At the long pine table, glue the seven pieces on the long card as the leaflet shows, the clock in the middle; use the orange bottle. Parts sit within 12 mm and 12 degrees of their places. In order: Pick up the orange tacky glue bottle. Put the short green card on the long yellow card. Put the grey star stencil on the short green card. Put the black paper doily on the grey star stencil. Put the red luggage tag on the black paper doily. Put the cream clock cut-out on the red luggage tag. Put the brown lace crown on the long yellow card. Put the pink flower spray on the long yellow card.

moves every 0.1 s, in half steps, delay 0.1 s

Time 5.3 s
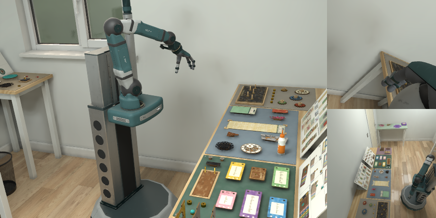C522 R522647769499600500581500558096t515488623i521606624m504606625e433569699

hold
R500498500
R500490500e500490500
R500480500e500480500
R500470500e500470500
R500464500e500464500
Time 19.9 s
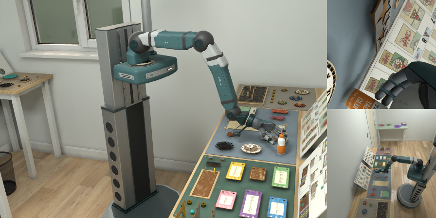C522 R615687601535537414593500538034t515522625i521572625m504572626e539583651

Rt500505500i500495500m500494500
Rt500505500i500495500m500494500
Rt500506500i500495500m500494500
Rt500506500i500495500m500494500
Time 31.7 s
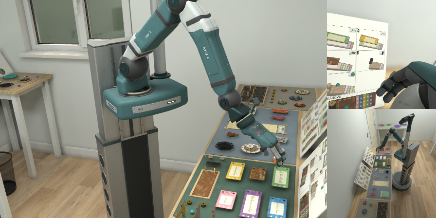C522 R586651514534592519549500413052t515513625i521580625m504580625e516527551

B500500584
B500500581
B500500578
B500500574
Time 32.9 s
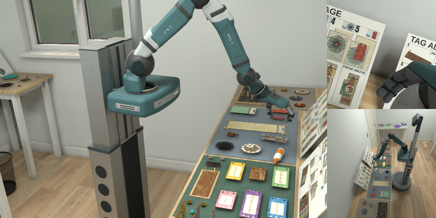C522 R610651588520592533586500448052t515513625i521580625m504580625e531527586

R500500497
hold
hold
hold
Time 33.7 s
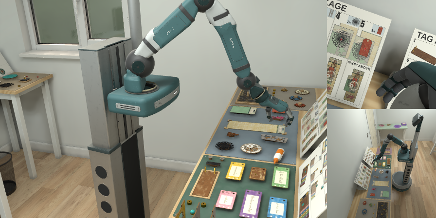C522 R611660588519593533586500449052t515513625i521580625m504580625e537533585

R502580493
R502572493
R502560496497500500500
R502544496
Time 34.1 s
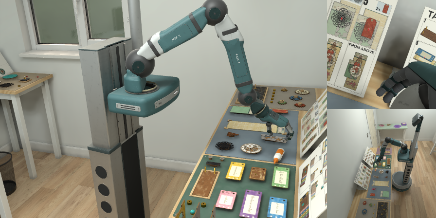C522 R612675587519593532586500449052t515513625i521580625m504580625e545545584

R500522497
R499506498500500500500
hold
hold
R501524502497496503500
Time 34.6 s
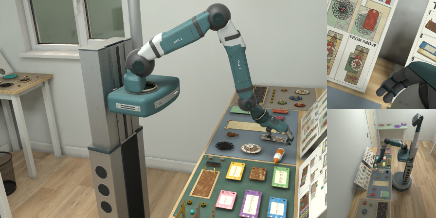C522 R612678586519593532586500449052t515513625i521580625m504580625e546547584

R503548500494492502500
R503560500494492502500
R502556499497496503500
R500550500498498501500
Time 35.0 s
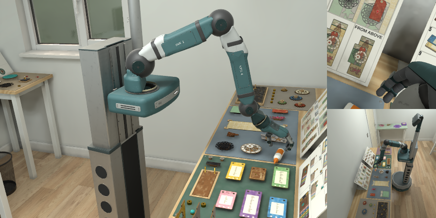C522 R612688587516594529588500453052t515513625i521580625m504580625e551557584

R500542500
R500532500
R499522498
R499512498
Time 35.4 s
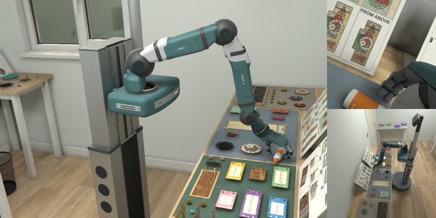C522 R612696587515595529588500453052t515513625i521580625m504580625e553563584

hold
hold
hold
Rt501506500i500495500m500495500
hold
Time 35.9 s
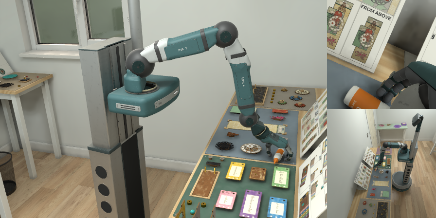C522 R612697587515594529588500453050t515514625i521579625m504579625e553564584

Ri500495500m500495500
Rt500505500i500495500m500495500
Rt500504500i500496500m500495500
Rt500504500i500496500m500495500
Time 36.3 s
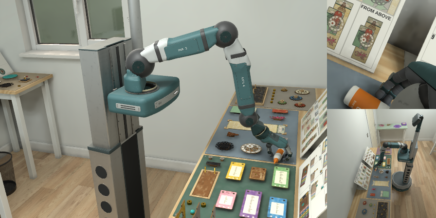C522 R612697587515595529588500453037t515520625i521572625m504572625e553564584

Rt500505500i500496500m500495500
Rt500505500i500496500m500495500
Rt500505500i500496500m500495500
Rt500505500i500496500m500495500
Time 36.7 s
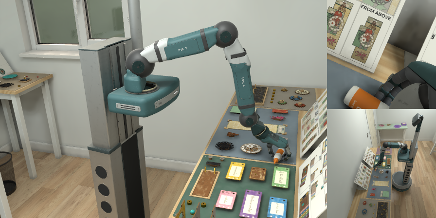C522 R612697587515594529588500453027t516525625i521568625m504567626e553564584

Rt500501500i499500500m500499500
Rt500507498i500497499m500498499
Rt501513496i499494498m500497498
Rt501517495i500490497m500495497
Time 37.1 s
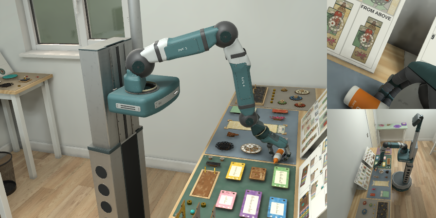C522 R612697587515595529588500453025t516527624i521567625m504566626e553564584

Rm500494498
hold
hold
R500488500
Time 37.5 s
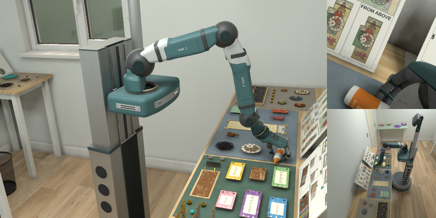C522 R612697587515594529588500453024t516527624i521567625m504566625e553564584

R500472500
R502454499
R500444500
R500444500
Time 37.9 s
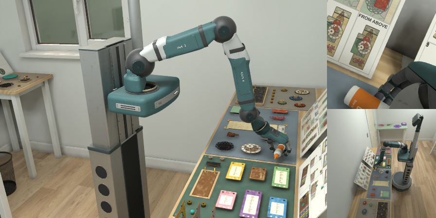C522 R612689586515594529588500453024t516527624i521567625m504566625e550556584

R500452500498498501500
R500470500
R500488500500500500500
hold
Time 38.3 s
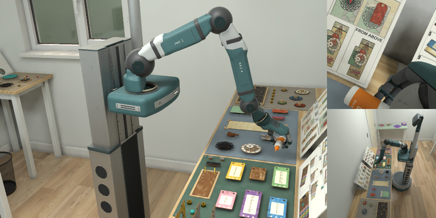C522 R612682586515595528589500454024t516527624i521567625m504566625e548550584

hold
R503476513503502497500
R508454529508504494500
R520456559518508488500
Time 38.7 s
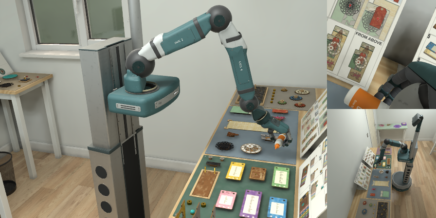C522 R613677589517594531588499452024t516527624i521567625m504566625e546547585

R531476588529512482500
R538486606535514479500
R538490609538512480500
R537490612540512480500
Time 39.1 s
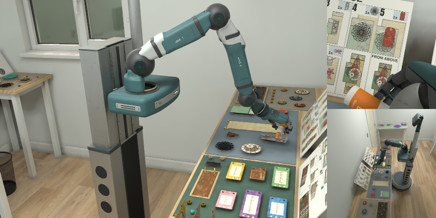C522 R621673610533581549583500445024t515527624i521567625m504566625e548550595

R537492612543510480500
R539494613546510483500
R539498613547508485500
R539500610548508486500
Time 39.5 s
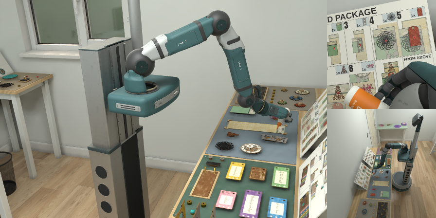C522 R629671634546557568579509440024t515527624i521567625m504566625e550559607

R539504608550506488500
R537510602546504490500
R532518590543502493500
R524534571535502495500
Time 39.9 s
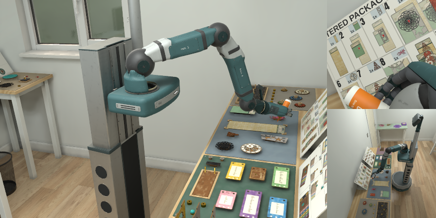C522 R637672656551528581578523443024t515527624i521567625m504566625e551573617

R518548550524500498500
R511554530514500499500
R506550513509500498500
R503542503
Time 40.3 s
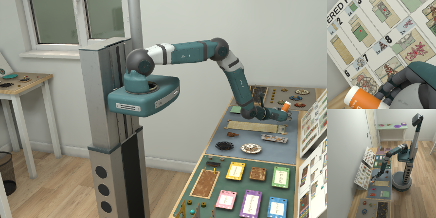C522 R640682664552517584579529446024t515527624i521567625m504566625e551589621

R502530499
R500516497
hold
hold
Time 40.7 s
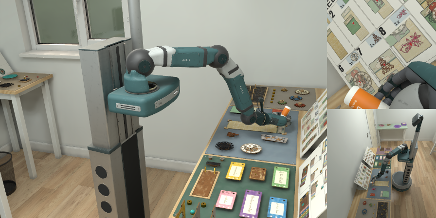C522 R640686664552516584579529446024t515527624i521567625m504566625e551594621

Rt500514496m501493497
hold
R499502498
R499504498
hold
